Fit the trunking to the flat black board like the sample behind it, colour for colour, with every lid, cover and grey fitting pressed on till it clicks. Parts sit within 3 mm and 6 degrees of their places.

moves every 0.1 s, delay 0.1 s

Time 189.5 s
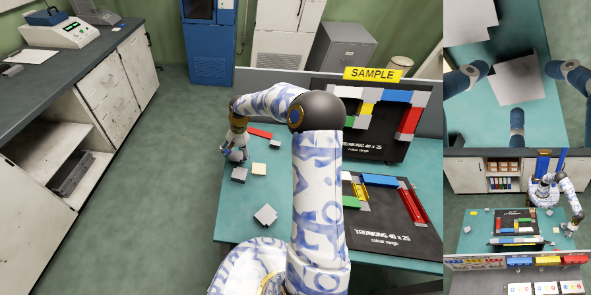C549 R516666381500600500446500584068t500458647i536521647m464521646e543560317

hold
R500501500
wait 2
R500500500t500503500i498499500m502499500
R500501500t500509500i493496500m507496500
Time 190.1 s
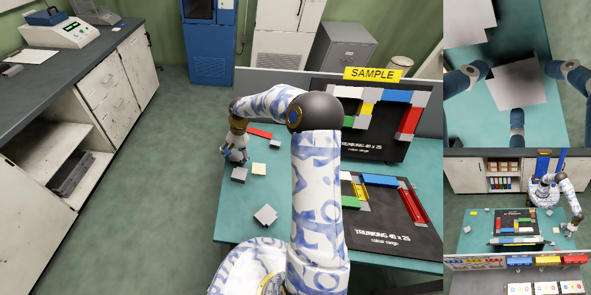C549 R516668381500600500446500584068t500458647i536521647m464521646e543560318

Rt500512500i490494500m510494500
Rt500507500i491495500m510494500
Rt500505498i493496498m507496498
Rt500514494i482489492m517490493
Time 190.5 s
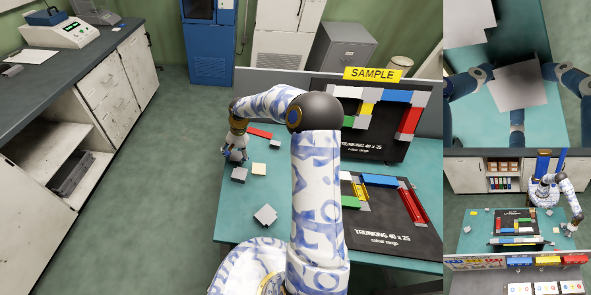C549 R516668381500600500446500584054t500465647i531518647m469518647e543561318

Rt500522491i473484486m526485487
hold
hold
R500491500i475485488
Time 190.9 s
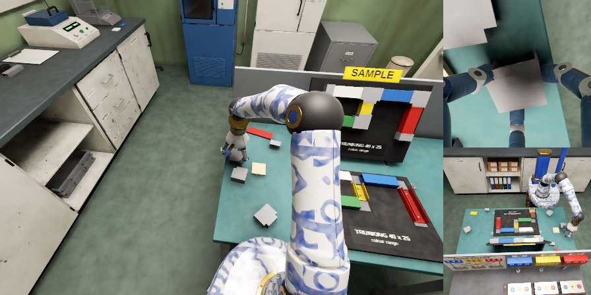C549 R516668381500600500446500584051t500466646i529517646m471517646e543561318

R501480499
R507472494
R516469488
R531475478
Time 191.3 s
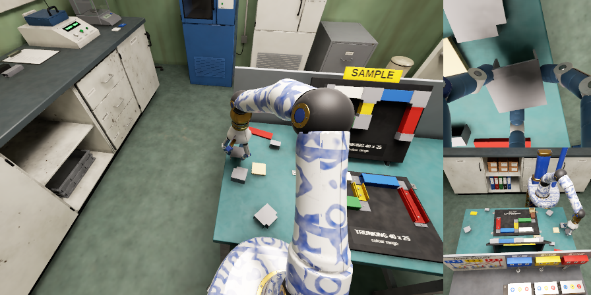C549 R518659380500600500446500584051t500466646i529517646m471517646e544557315

R542484470500499500500
R547492466
R548497465499499500500
R548499466i475484488
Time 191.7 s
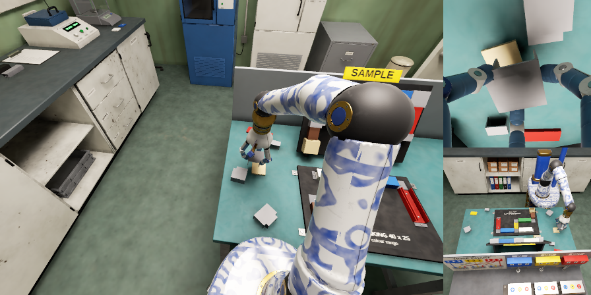C549 R536653367500600502445499584051t500466646i529517646m471517646e551546301

R549500465499498499500
R549500465
R548500465499499500500
R548500465499499500500
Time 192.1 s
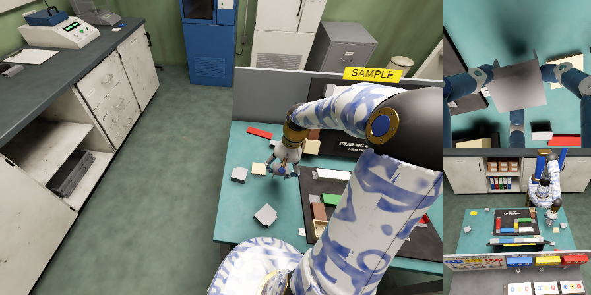C549 R558653352500600502443499582051t500466646i529517646m471517646e556540288

R548500465
R544500468499499499500
R539500471
R533503477500499499500
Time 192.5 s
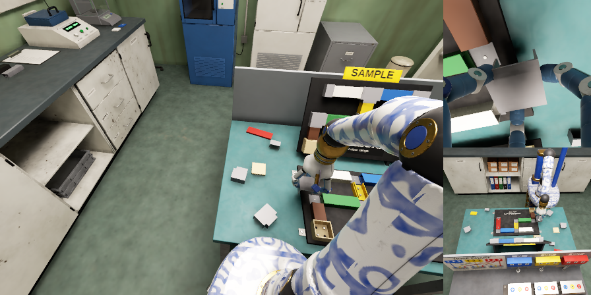C549 R577653337500600501442499582051t500466646i529517646m471517646e558537278

R526506482500499500500i476483488
R515510489499499500500
R506512496
R501509499
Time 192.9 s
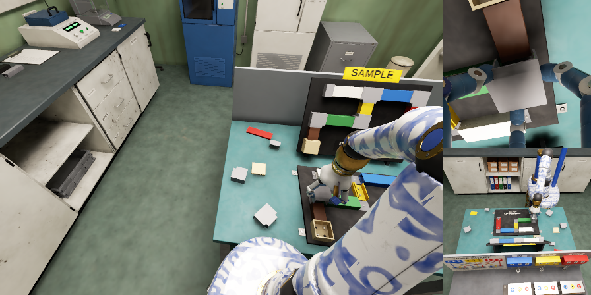C549 R587657330500600501441499581051t500466646i529516646m471517646e561537276

hold
R500500500
hold
hold
